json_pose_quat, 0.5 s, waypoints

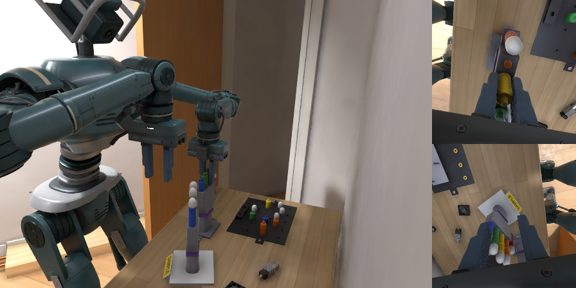R 360 -179 301, 0 0 -100, -100 -1 0, 35. L 351 106 169, 0 0 -100, 100 1 0, 17. Base. Camera 721 -747 596, -36 88 -32, 92 38 3
{"right": {"position": [0.360, -0.179, 0.301], "rotation": [0.001, 0.710, -0.704, 0.000], "gripper": 0.035}, "left": {"position": [0.351, 0.106, 0.169], "rotation": [0.000, -0.705, -0.710, -0.001], "gripper": 0.017}, "base": [0.000, 0.000, 0.000]}

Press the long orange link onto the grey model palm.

{"left": {"position": [0.351, 0.105, 0.172], "gripper": 0.030}}
